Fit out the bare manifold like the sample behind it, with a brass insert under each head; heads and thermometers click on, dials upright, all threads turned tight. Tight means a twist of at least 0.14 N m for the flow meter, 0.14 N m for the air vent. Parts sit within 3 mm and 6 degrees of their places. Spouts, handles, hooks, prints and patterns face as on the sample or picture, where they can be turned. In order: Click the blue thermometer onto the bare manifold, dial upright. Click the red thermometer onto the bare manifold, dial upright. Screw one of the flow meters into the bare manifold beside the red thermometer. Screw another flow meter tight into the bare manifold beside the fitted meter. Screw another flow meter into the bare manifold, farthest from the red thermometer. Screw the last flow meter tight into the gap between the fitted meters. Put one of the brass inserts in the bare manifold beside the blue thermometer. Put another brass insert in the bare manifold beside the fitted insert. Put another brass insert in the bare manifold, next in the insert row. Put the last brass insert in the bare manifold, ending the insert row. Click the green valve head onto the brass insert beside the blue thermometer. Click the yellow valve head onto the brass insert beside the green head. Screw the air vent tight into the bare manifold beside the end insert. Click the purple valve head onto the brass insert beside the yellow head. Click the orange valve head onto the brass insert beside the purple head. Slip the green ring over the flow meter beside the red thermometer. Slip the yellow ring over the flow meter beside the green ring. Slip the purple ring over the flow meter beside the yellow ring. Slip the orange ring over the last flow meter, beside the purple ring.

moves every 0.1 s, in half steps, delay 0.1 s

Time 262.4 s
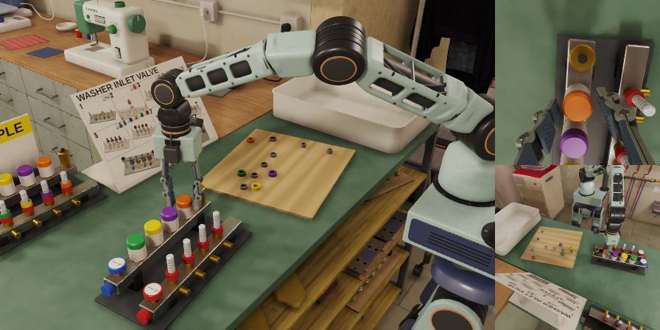C531 R457664479500600500598500482052e537569454

R505444509
R514448528
R526462554
R537480576500498500500
R543492590500496500500
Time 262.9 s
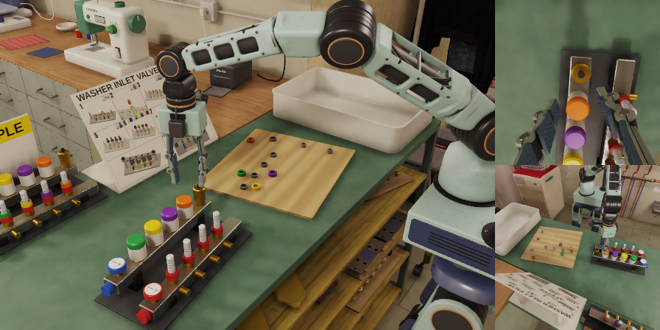C531 R461652487500600500598500482052e541562457

R546500593e510482533
R545504596499496498500e507488536
R544506594
R544504594500498500500
R547504594502496499500
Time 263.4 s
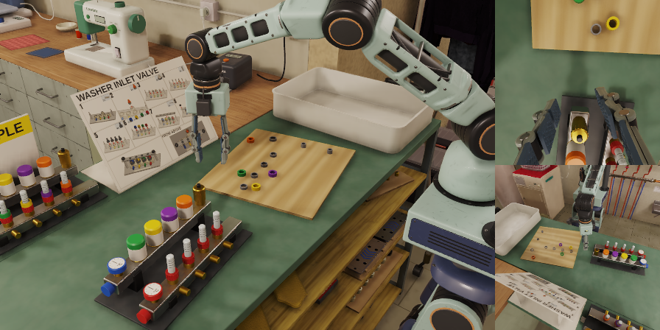C531 R473653513500600499599500485052e544557467

R546506593502496499500
R543512593
R543520593500498500500
R541534584500496500500
R537554576501496502500
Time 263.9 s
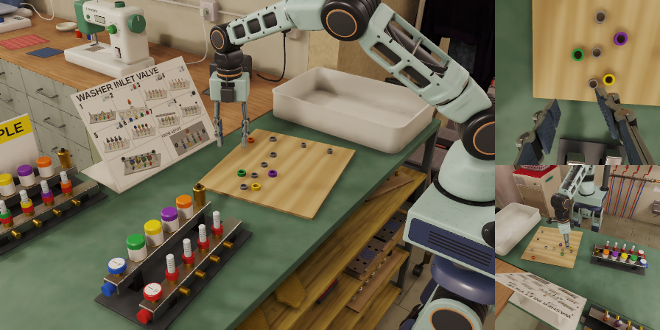C531 R485656538500600499599500488052e546557481

R526570554501496502500
R514576528
R505570509502498499500
R501550502502498499500
R500530500
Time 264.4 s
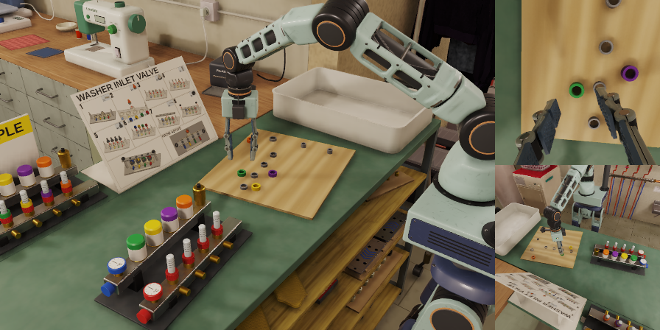C531 R490674548500600500600500491052e543565490

hold
R499502498
hold
R500500500
R500506500500482500490e499504498
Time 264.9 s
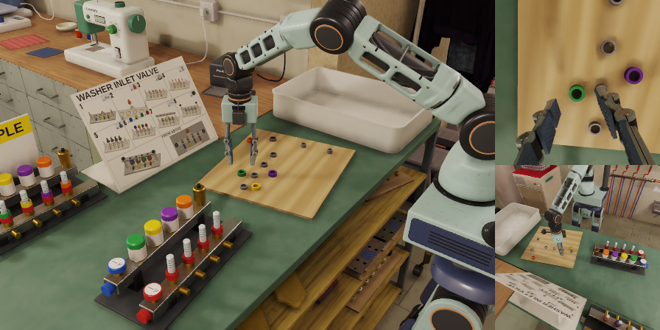C531 R490677548500600500600500491052e542567490

R500516500500450500500
R499528498498430501500
R500534500498424501500
R498534501500440500500
R499528498500472500500
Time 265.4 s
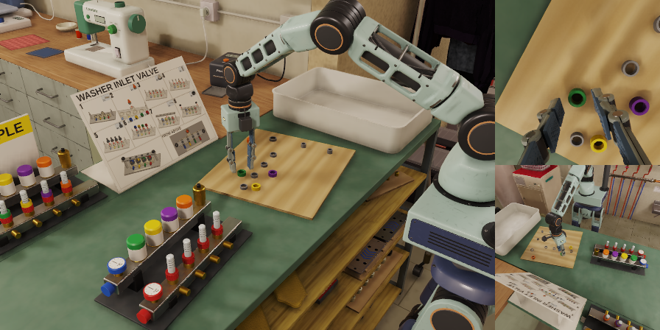C531 R490683548500600500591500541042e543568494

R500518500
hold
R500500500
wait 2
R500500500500500500460
R500500500500500500460
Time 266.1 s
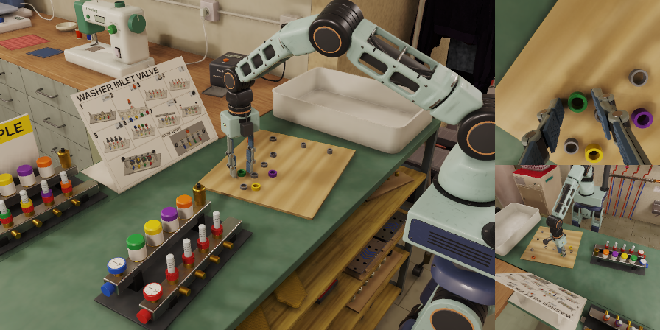C531 R490686548500600500588500547042e542570495

R500500500500500500460
hold
hold
hold
R500490500
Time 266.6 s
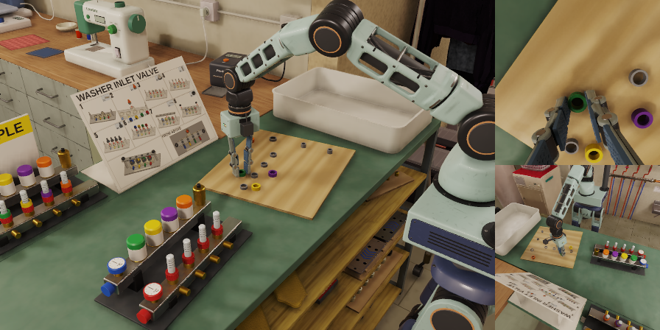C531 R490686548500600500588500548024e542570495

R500472500
R500452500
R500436500
R500424500
R500422500
